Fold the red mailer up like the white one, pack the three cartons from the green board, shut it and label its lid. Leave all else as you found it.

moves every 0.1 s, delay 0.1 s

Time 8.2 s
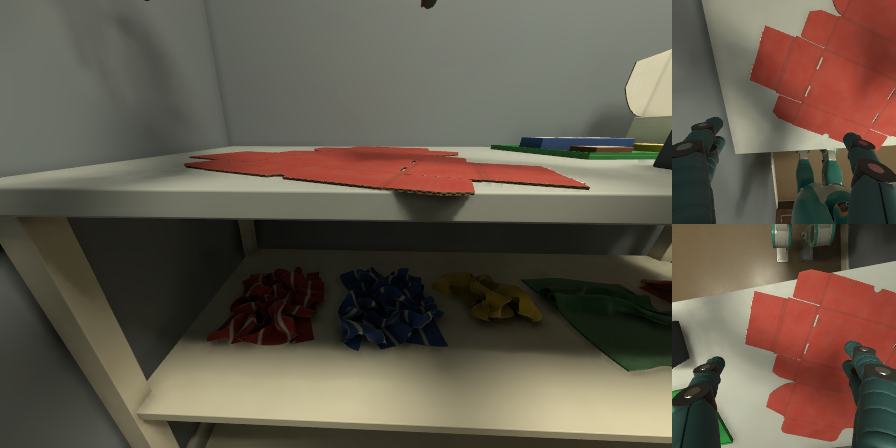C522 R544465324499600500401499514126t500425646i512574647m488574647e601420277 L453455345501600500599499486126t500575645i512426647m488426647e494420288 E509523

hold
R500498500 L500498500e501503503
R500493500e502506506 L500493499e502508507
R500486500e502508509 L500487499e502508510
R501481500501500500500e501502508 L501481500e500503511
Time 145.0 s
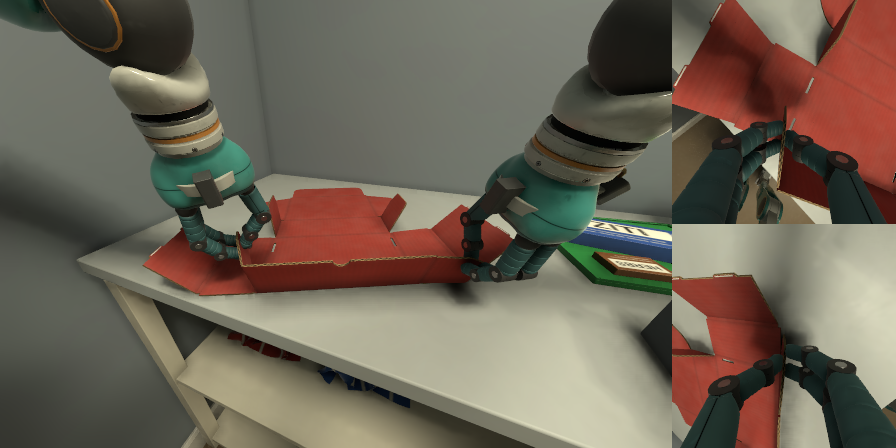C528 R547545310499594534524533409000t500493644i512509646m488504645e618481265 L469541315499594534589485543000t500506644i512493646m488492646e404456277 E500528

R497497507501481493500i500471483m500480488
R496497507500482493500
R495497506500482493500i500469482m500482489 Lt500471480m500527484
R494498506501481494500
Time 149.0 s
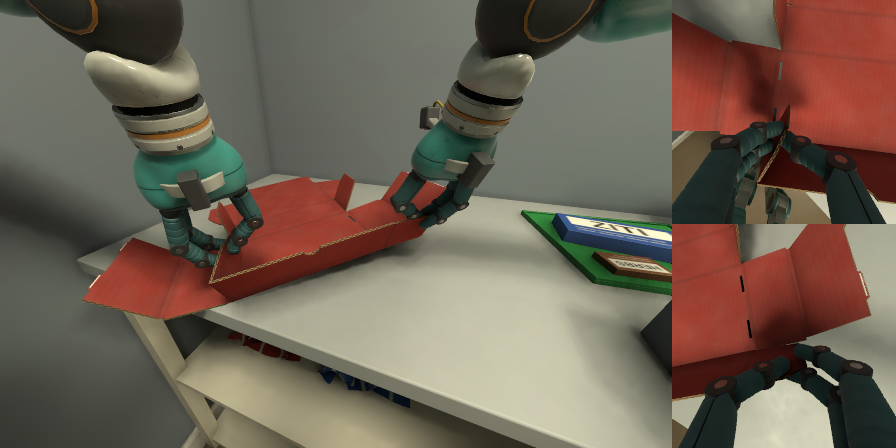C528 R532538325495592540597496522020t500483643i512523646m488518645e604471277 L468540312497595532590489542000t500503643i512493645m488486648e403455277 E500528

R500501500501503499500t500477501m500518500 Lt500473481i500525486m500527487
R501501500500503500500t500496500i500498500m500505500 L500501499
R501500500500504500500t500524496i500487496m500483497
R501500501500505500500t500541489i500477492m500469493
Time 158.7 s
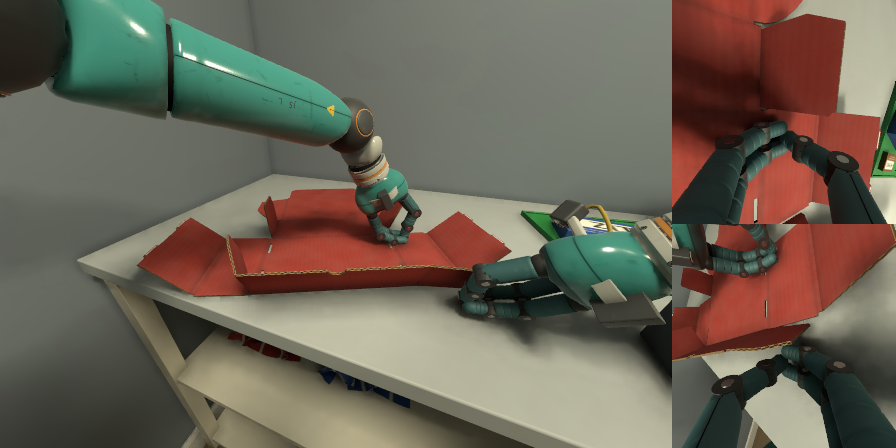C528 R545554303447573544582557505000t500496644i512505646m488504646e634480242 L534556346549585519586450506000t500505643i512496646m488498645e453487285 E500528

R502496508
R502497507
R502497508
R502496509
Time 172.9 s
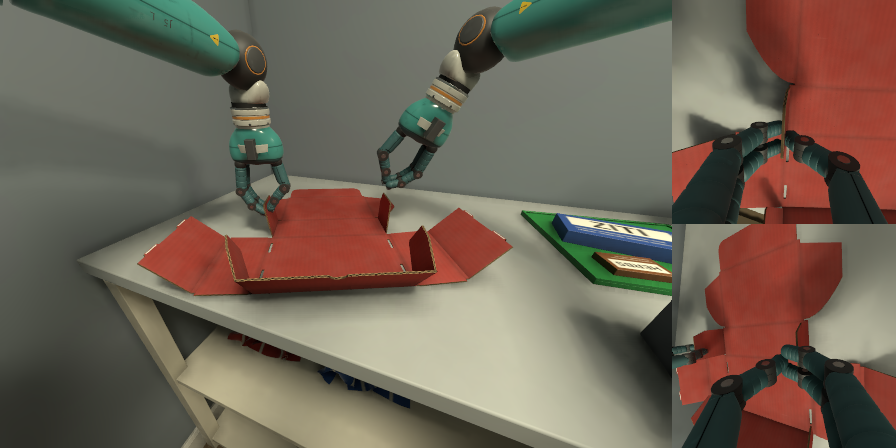C528 R527533360458589518591542506000t500496644i512505646m488504646e588470284 L467544353500600505600499507000t500507644i512493646m488494646e430469287 E500528

R500500498497500490500t500491501i500507501m500508501
R499499498496499488500t500483501i500514501m500516501
R499500497497499488500t500482502i500514501m500517501
R500500497497499488500t500488501
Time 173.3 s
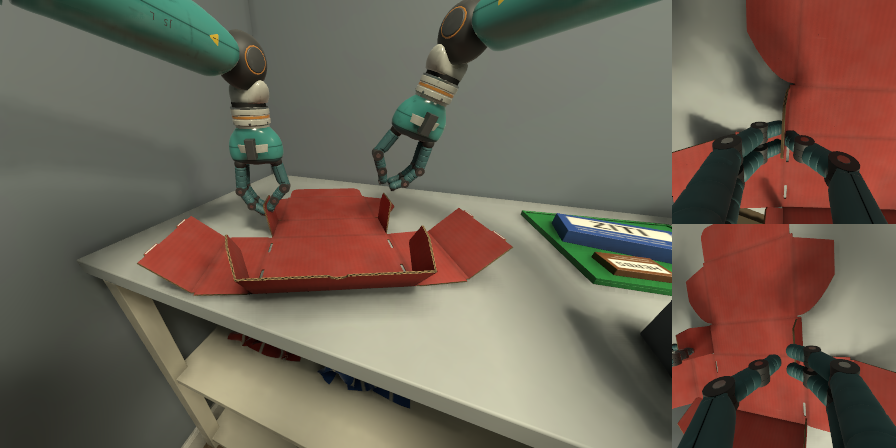C528 R527533359472595514596527506016t500482645i512515647m488516647e581466286 L467544353500600505600499507000t500507644i512493646m488494646e431469287 E500528

R501500497496499488500i500506500m500506500 Lt500472482i500525486
R500500498496499488500
R500500498497499488500
R499500498497499488500
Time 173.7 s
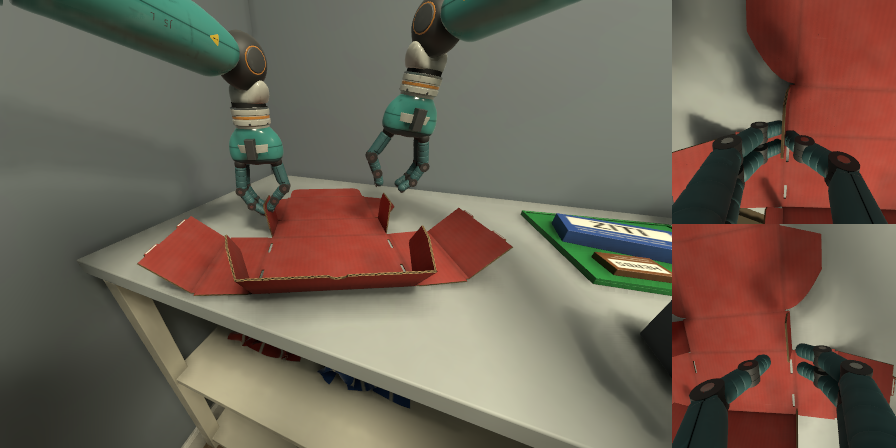C528 R528533357489599508599510506028t500477646i512521647m488522647e571464288 L467544353500600505600500507000t500507644i512493646m488494646e431469287 E500528

R500500498497500489500t500501500
R500500498498500493500
hold
hold
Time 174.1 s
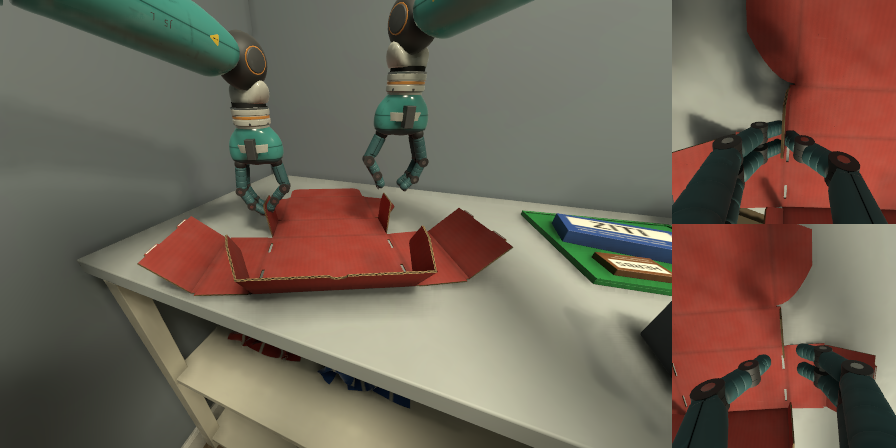C528 R528533357500600505600500506027t500477646i512521647m488522647e565464289 L467544353500600505600499507000t500507644i512493646m488494646e431469287 E500528

hold
R500510501504499500500
R501520501507499501500
R501523500505500501500
R501518502
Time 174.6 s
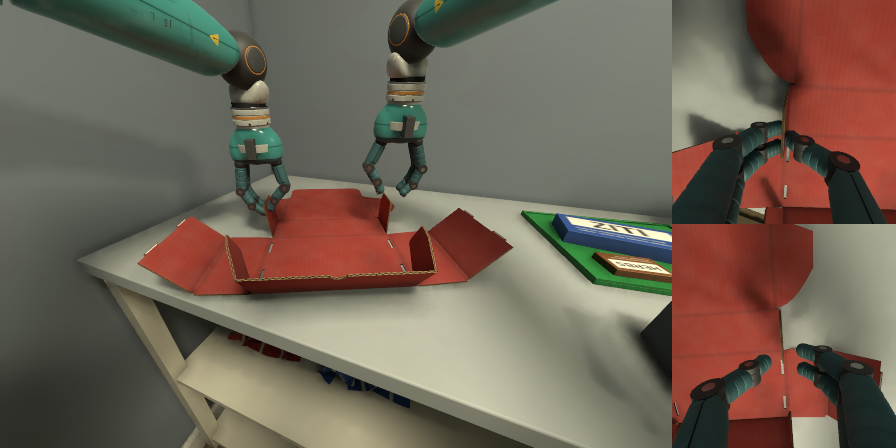C528 R528537357500599510600500507027t500478645i512521647m488522647e568465289 L467544353500600505600499507000t500507644i512493646m488494646e431469287 E500528

R499516502
R499515502
R500510501
hold
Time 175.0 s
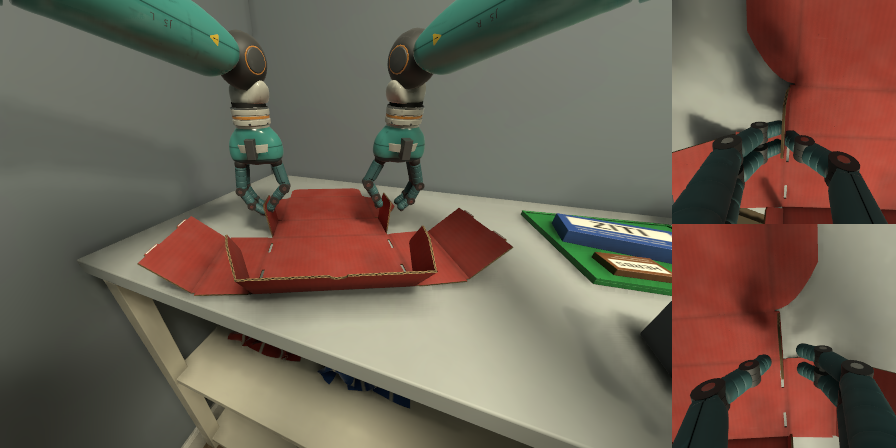C528 R528545358499599512600500507027t500478645i512521647m488522647e567470289 L467544353500600505600499507000t500507644i512493646m488494646e431469287 E500528

hold
hold
Rt500505500i500494500m500494500
hold
Rt500505500m500494500
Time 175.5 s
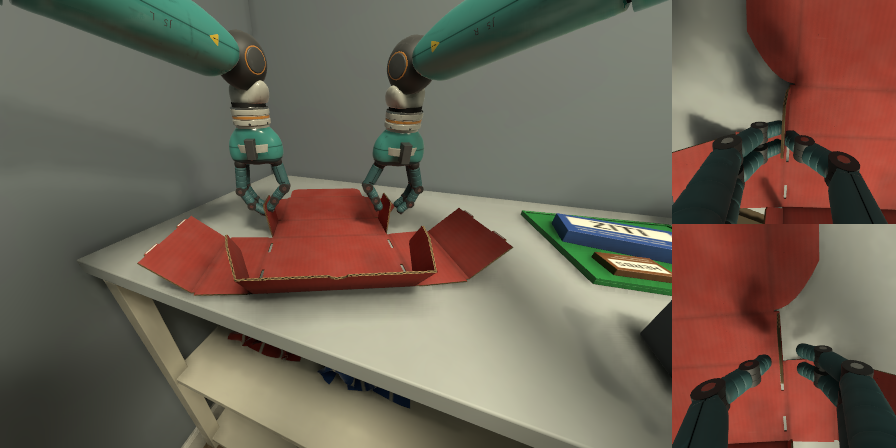C528 R528545358499599512600500507023t500480646i512519647m488520647e567470289 L467544353500600505600499507000t500507644i512493646m488494646e430469287 E500528

Rt500505500i500494500m500493499
Rt500505500i500494500m500494500
Rt500505500i500494500m500494500
Rt500505500i500494500m500495500
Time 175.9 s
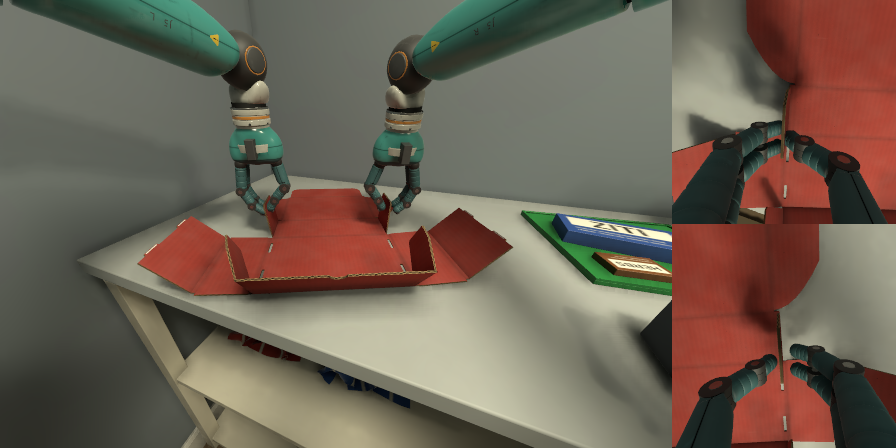C528 R528545358499599512600500507010t500486646i512512647m488512647e567470289 L467544353500600505600499507000t500507644i512493646m488494646e430469287 E500528

Rt500505500i500494500m500494500 Li500525485
Rt500505500i500494500m500494500
Rt500505500
Rt500506497i500494497m500495497
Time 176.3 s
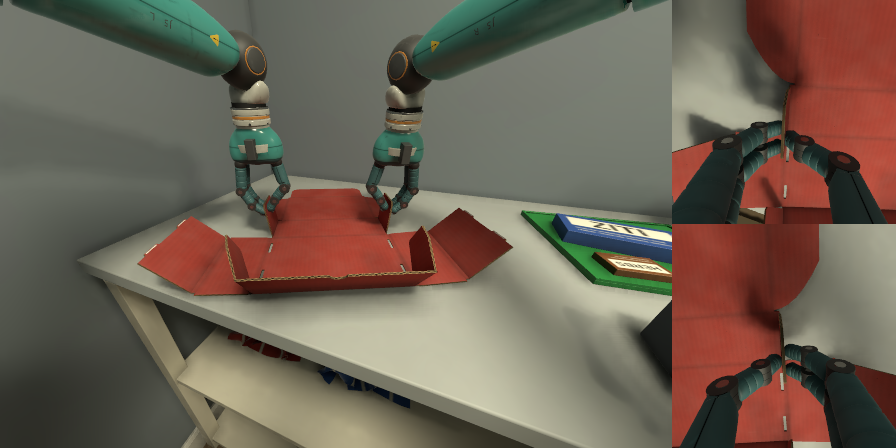C528 R528545358499599512600500507000t500490646i512507648m488507648e567470289 L467544353500600505600499507000t500507644i512494646m488494646e430469287 E500528

Rt500519490i500485492m500485492
Rt500529481i500476486m500477486
Rt500531478i500475485m500475485
Rt500531479i500474485m500475485
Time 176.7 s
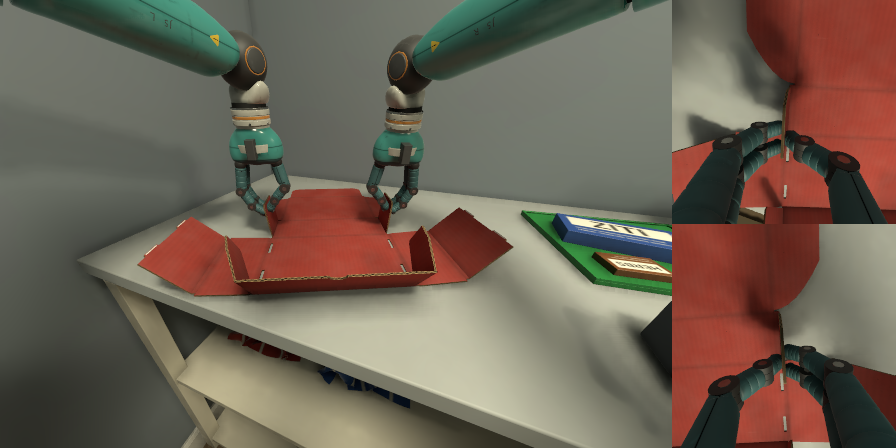C528 R528545358499599512600500507000t500492645i512506647m488506646e567470289 L467544353500600505600499507000t500507644i512494646m488494646e430469287 E500528

hold
hold
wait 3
R500499496505500500500 L501500496506500501500
R500499493509499500500 L502500492513500501500
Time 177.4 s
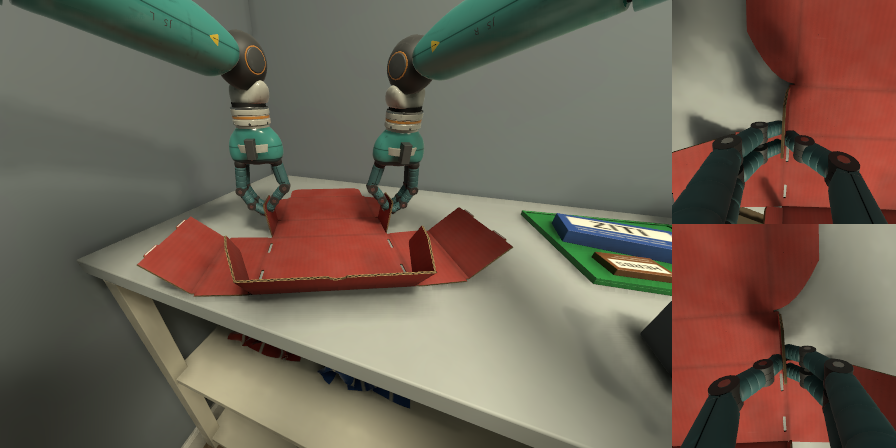C528 R528545357500599515600499507000t500492645i512506647m488506646e569469288 L467544353499600509600500507000t500507644i512493646m488494646e428468287 E500528

R501498490511499501500e526482496 L502499490515499501500
R500499490511500501500 L502500490515499501500
R500499490512500502500 L501501491515500501500
R500501490514500502500 L501502490515500501500
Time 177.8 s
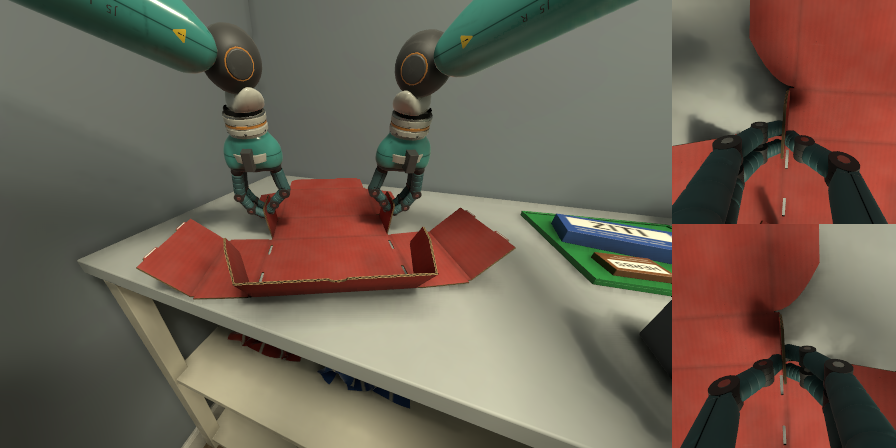C528 R529545354499595531600499507000t500492645i512506647m488506646e580462286 L468543350497595531600500507000t500507644i512494646m488494646e418462284 E500528

R500500489515500502500 L501502489515500501500
R499501489515500502500 L501503489515500501500
R499502489514500501500 L501505489515500501500
R499503489513499501500 L500506489514500501500
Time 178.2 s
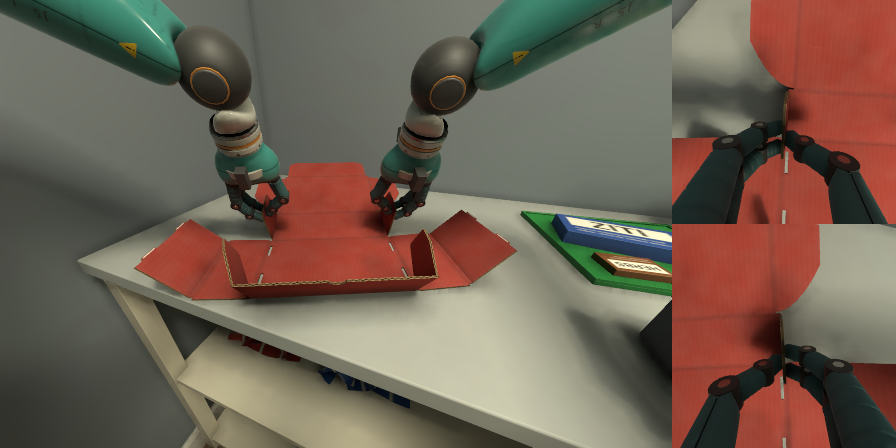C528 R529545350497585552600499507000t500492645i512506647m488506646e586459284 L469543346496586552600500507000t500507644i512494646m488494645e413460282 E500528

R500505489513499501500 L500508489513500501500
R500506489512500502500e509510498 L500509489512500501500i500526484
R500507489 L500510490
R501509491 L500512492
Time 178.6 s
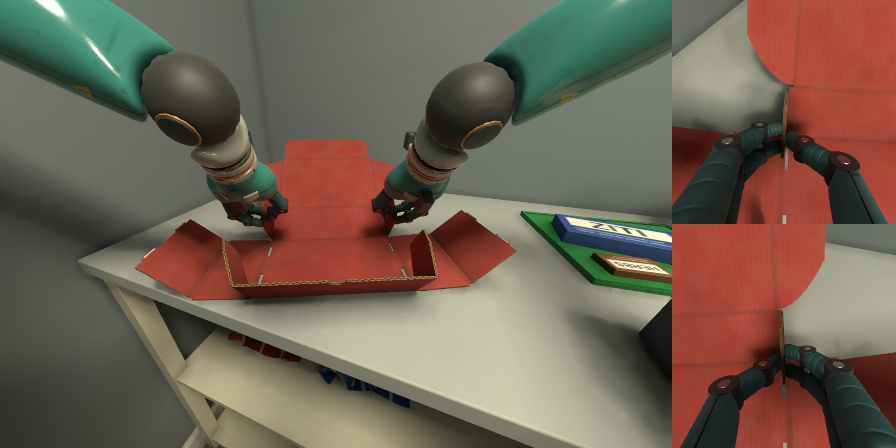C528 R529546346495576565600500507000t500492645i512506646m488506646e590461283 L469544342496576565600499507000t500507644i512494646m488494646e411463282 E500528

R501510492496500499500 L499513492496499500500
R501512491492500499500 L499514491492500500500
R501514492488500499500 L499516492488500500500t500471480i500523487
R502515493484500498500 L499517493485500500500
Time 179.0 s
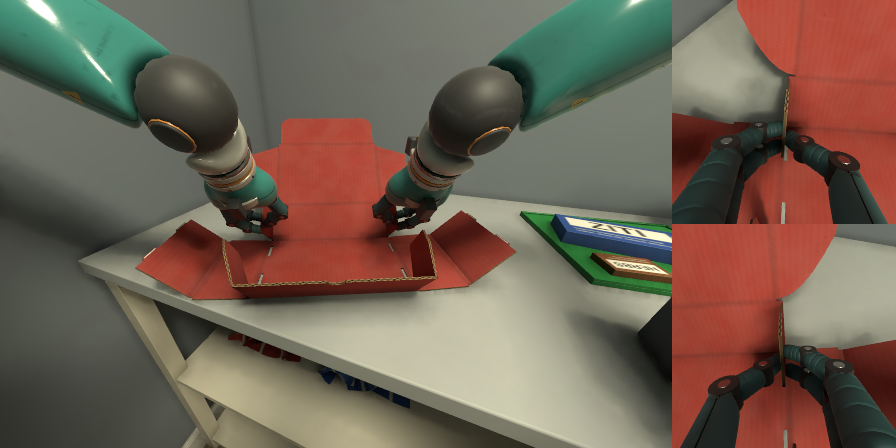C528 R529548343495579562600500507000t500492645i512506646m488506646e590462283 L469546339496579561600499507000t500507644i512494644m488493646e411463282 E500528

R502515495482500498500 L499517496483500499500
R502515497482500498500 L498516498482500499500
R502515499482500498500 L498515499482499499500
R501515500483500499500m500473484 L499514500483500499500
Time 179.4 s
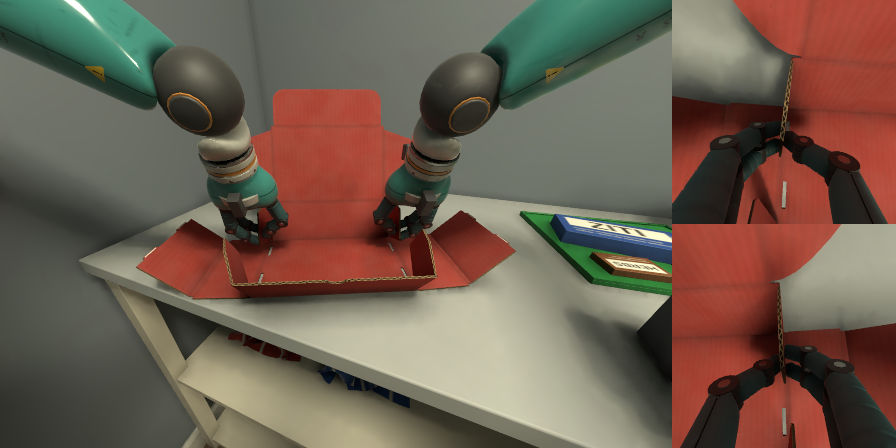C528 R530551340498591540600500507000t500493644i512506645m488507647e587459285 L469550335498591540600499508000t500505642i512493644m488491647e412462283 E500528

R501512501489499499500 L499511502489500500500t500474483i500524488m500528484
R501509502494499499500
L499508503497500500500
hold
